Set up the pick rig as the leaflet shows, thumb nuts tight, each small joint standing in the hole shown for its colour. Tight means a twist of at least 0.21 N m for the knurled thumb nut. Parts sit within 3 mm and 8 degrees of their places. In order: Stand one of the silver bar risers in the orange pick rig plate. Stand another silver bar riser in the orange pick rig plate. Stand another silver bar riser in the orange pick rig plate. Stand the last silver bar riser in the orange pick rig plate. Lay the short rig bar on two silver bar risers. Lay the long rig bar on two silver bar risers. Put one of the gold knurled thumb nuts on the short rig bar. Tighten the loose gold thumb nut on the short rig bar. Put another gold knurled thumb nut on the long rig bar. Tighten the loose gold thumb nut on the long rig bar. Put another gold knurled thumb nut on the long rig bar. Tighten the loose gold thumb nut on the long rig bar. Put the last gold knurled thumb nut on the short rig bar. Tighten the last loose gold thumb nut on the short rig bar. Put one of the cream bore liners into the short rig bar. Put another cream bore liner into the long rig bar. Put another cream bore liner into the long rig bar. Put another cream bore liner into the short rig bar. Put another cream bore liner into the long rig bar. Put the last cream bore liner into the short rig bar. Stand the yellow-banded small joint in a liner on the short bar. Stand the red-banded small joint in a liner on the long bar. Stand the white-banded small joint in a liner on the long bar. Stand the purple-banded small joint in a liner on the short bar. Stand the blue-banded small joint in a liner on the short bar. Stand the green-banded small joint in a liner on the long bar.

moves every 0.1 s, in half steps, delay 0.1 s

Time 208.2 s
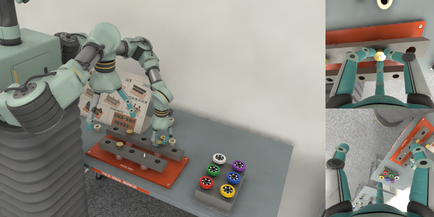C531 R463632457500600500545500589142t500418647i571541647m429541647e435591395 L508721540500600500599500484023t500519646i517490646m482491646e480630597

L496494498500582500500
L496494498500582500500
L496494498500584500500
L496494498500584500500i485513490m520507489
L496494498500584500500
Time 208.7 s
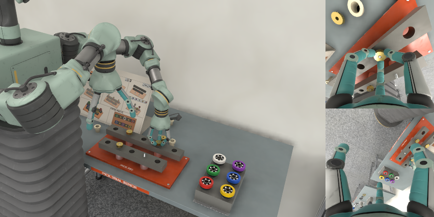C531 R463632457500600500545500589142t500418647i571541647m429541647e435591395 L509721540500600500572500430023t500519646i515488646m481493646e481628596

L496496498500582500500i487516490m522504489
L494494500500580500500
L497494500500564500500t500485492i488520490m522501490
L497494500500548500500t500484492i488523489m523499490e507488493
L499494501500534500500i489524489m524496490
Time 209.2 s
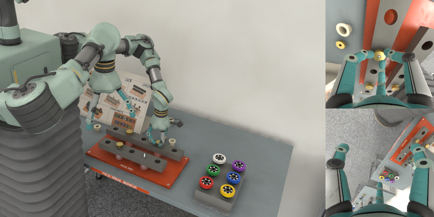C531 R463632457500600500545500589142t500418647i571541647m429541647e435591395 L508721540500600500524500403023t500519646i514485646m481497645e481627595

L497494503500530500500i487523488m525496490
L497496500500500500500m527495489
hold
Li486522488m527494489
hold
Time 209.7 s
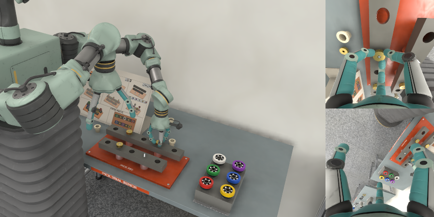C531 R463632457500600500545500589142t500418647i571541647m429541647e435591395 L508721540500600500516500401023t500518646i517489646m481495645e482626595

hold
Lt499485493i483518488m521504489
Lt500493497i492508496m510502496
L499494499t500501500i500499500m499501500
Lt500502500i501499500m498500500
L497492500t500503500i503499500m498499500
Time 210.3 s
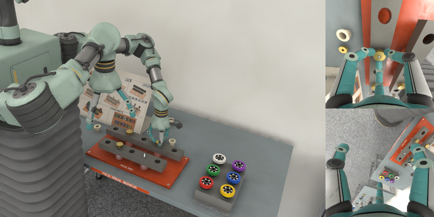C531 R463632457500600500545500589142t500418647i571541647m429541647e435591395 L508720540500600500517500401026t500520646i518489646m482488646e482626595

L496476498t500503500i504499500m498498500
L496456504500496500500t500502500i502500500m500500499
L501440528500474500500t500506500i505497500m495498500
L507440561500450500500t500506500m495498500
L514466593500424500500m495498501
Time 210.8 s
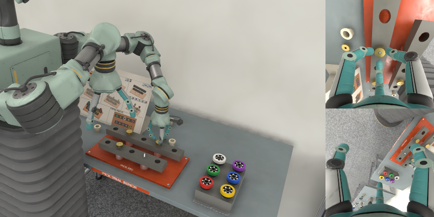C531 R463632457500600500545500589142t500418647i571541647m429541647e435591395 L509714542500600500524500403035t500526646i523487646m479487646e478622600

L517496611500410500500
L519528620500402500500
L520544617500400500500m499500500
L518560600501408499500
L514568581501420499500m499500500
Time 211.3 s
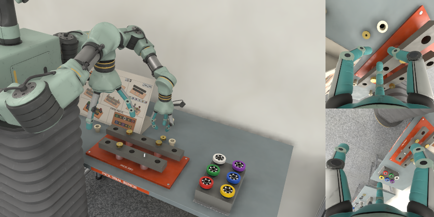C531 R463632457500600500545500589142t500418647i571541647m429541647e435591395 L513716566500600499580500440042t500529646i525485646m475485647e468622610

L507568550501448499500
L502558523
L498536504
L496516498500500500500
hold
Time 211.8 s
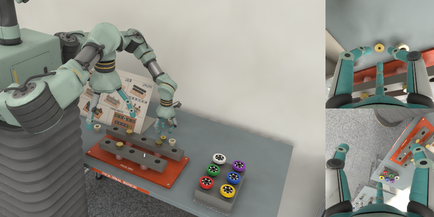C531 R463632457500600500545500589142t500418647i571541647m429541647e435591395 L515729575500600500594500466042t500529646i525485646m475485647e469626608

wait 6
L499496499
hold
hold
hold
L499510499
L499526499
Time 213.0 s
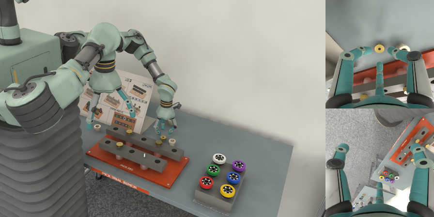C531 R463632457500600500545500589142t500418647i571541647m429541647e435591395 L515729575500600500594500466042t500529646i525485646m475485647e470626608

L496540498e518518478
L497544500t500496500i497502500m503502500e521518476
L497538500t500489500i490506500m510506500e518518478
L497530500t500497499i496502499m504502499
L494516500t500498500i498501500m502501500
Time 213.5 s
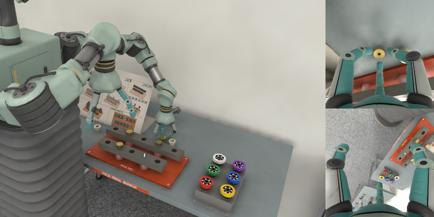C531 R463632457500600500545500589142t500418647i571541647m429541647e435591395 L515738575500600500594500466031t500523646i521488647m479488647e473630604

L496504498t500498500i498501500m501500500
Lt500494499i494503498m506504498
Lt500491497i489507495m512507495
Lt500492496i488507494m512507494
L499494499t500494497i492505496m509504496
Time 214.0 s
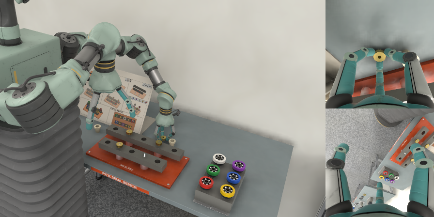C531 R463632457500600500545500589142t500418647i571541647m429541647e435591395 L515740575500600500594500466025t500520646i518490646m482490646e473631604

L497474500
L496450496500496500500t500494498i492505497
L488424475500476500500i491505496m509505496
L480410448500454500500
L471406421500428500500t500492497i489506495m510506495
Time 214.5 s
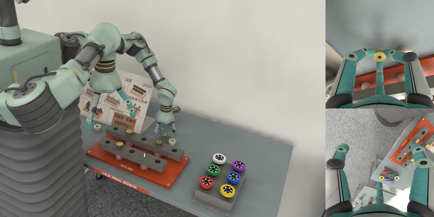C531 R463632457500600500545500589142t500418647i571541647m429541647e435591395 L514731573500600500596500473025t500520646i518490646m482490646e471626607

L465412402500414500500t500491496i488507494m512506494
L460420393501406501500
L458426387501406501500t500491496
L456430386500408500500
L452436384500412500500
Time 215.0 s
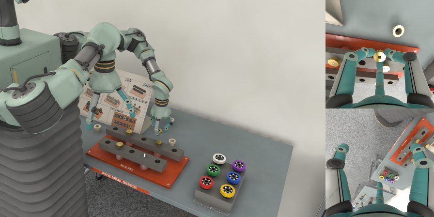C531 R463632457500600500545500589142t500418647i571541647m429541647e435591395 L507714552500600500593500536024t500520646i518490646m482490646e473624605

L449442384500418500500e548504446
L448448383500426500500e556506431
L448464383500444500500
L452484390500460500500
L463512420499476501500
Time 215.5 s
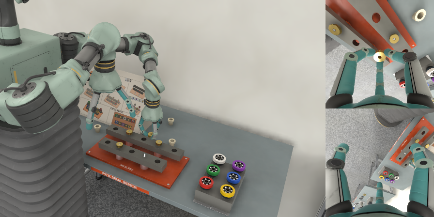C531 R463632457500600500545500589142t500418647i571541647m429541647e435591395 L497703526501600500561499579024t500520646i518490646m482490646e484626591

L476530452499484501500
L488528481
hold
Li489508494
L497498500
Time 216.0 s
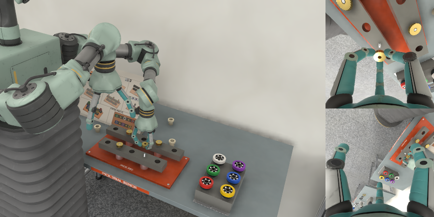C531 R463632457500600500545500589142t500418647i571541647m429541647e435591395 L493708518500600500554500584024t500520646i518490646m482490646e487630585

hold
hold
hold
hold
hold
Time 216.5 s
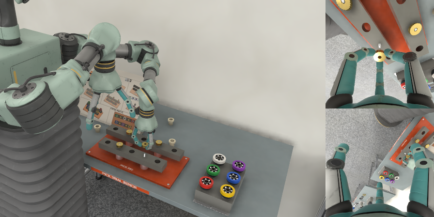C531 R463632457500600500545500589142t500418647i571541647m429541647e435591395 L493708518500600500554500584024t500520646i518490646m483490645e487631585

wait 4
L496508501500484500500
L496518501500470500500
L496530501500462500500
L497532500500466500500
L496530498500476500500
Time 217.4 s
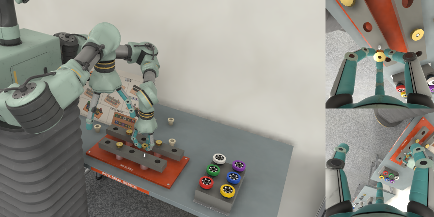C531 R463632457500600500545500589142t500418647i571541647m429541647e435591395 L493712518500600500540500592024t500520646i518490646m483490645e486634585

L496526498500486500500
L497522497
L497520500
L497520500
L496518501
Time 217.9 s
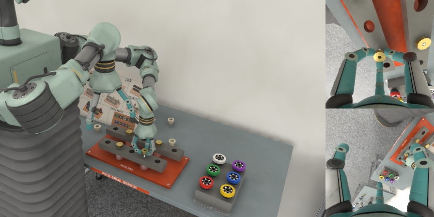C531 R463632457500600500545500589142t500418647i571541647m429541647e435591395 L493718518500600500532500595024t500520646i518490646m483490645e486638585

L497512500
hold
hold
hold
L497498500501550499500t500488495i486509493m514508493e509488489
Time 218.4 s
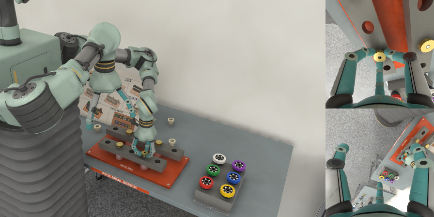C531 R463632457500600500545500589142t500418647i571541647m429541647e435591395 L493720518500600500532500595024t500520646i518490645m482490645e485638584

L496498498501600499500i485510492m515509492
L496498498500640500500
L496498498500648500500e516468485
L497498500500650500500t500487494m516507492
L497498500500650500500
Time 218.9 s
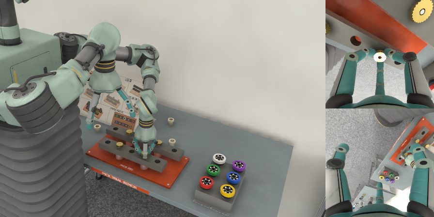C531 R463632457500600500545500589142t500418647i571541647m429541647e435591395 L493720518500600500589500545024t500520646i517490645m482491645e488634583

L496498498500650500500
L496498498500650500500e517468480
L496498498500652500500
L497498500500652500500
L496498498500650500500e515468475
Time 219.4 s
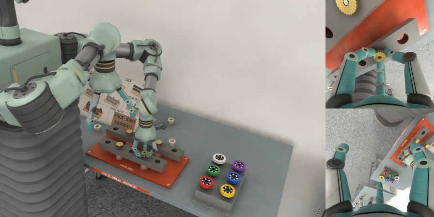C531 R463632457500600500545500589142t500418647i571541647m429541647e435591395 L493720518500600500571500430023t500520646i517490645m482491645e491626579

L497498500500650500500
L496498498500650500500
L497498500500650500500e516464467
L497498500500650500500
L497498500500650500500
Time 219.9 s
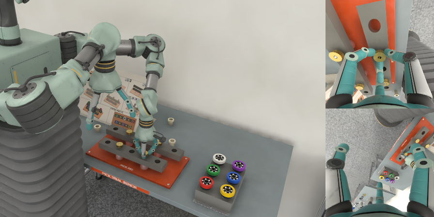C531 R463632457500600500545500589142t500418647i571541647m429541647e435591395 L493720518500600500479500402023t500520645i517490645m483490645e494620575

Re500498500 L497498500500650500500i486511492m516507493e516460458
L497498500500650500500
L497496500500646500500e512464462
L497498500500642500500e507482475
L497498500500638500500e503494489
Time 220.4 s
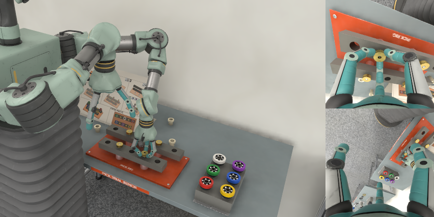C531 R463632457500600500545500589142t500418647i571541647m429541647e435590395 L493720518500600500401499486023t500520645i518490646m483490646e497610566

L497498500500638500500t500488495m515507493e502500493
L496498498500636500500t500494498i493505497m507503497e502504493
L496498498500636500500t500501500i500500501m500500501
L496498498500594500500t500501500i501499500m499499500e500508503
Re500500500 L496498498500506500500t500502500i502499500m498499500e488552543
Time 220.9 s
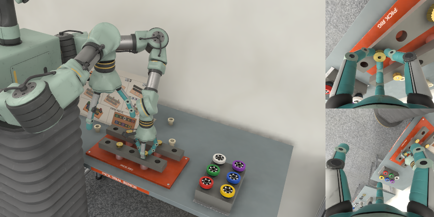C531 R463632457500600500545500589142t500418647i571541647m429541647e435591395 L493720518500600500433500575027t500521646i518489647m481490647e497609565

L496500498500416500500t500503499i503499499m498498499e473590578
L497496503500364500500t500504500i504498500m497498500
L498496504501350499500
L497496500501350499500m498499500
L497498497501352499500t500502500i502499500m498499500
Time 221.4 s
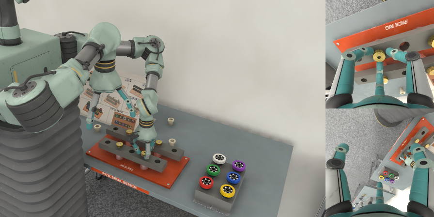C531 R463632457500600500545500589142t500418647i571541647m429541647e435590395 L493720518499600500400499501035t500525646i522488646m478487646e492623577

L497498497499356499500
L499498499499360499500t500502500
L497496500500358500500t500501501i501499501
L497496500500354500500e491524508
L497496500501350499500
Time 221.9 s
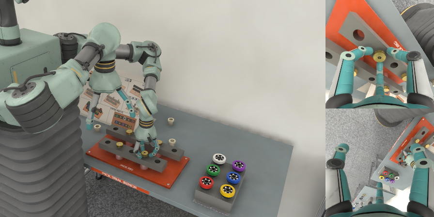C531 R463632457500600500545500589142t500418647i571541647m429541647e435591395 L493720518499600500442499418039t500528646i524486646m476487646e490629581

L497498500501350499500
L496498498500350500500
L497498500500350500500
L497498500500350500500
L497498500501350499500
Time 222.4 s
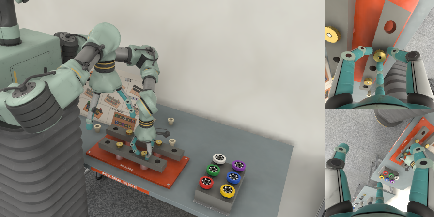C531 R463632457500600500545500589142t500418647i571541647m429541647e435590395 L493720518500600500549500413039t500528647i524486647m476487646e487636583

L497498500501350499500
L496496498501350499500
L496496498500350500500
L496496498500350500500t500499499i498501499m501500500e487528504
L497498500500350500500t500495498i493504497m505503498
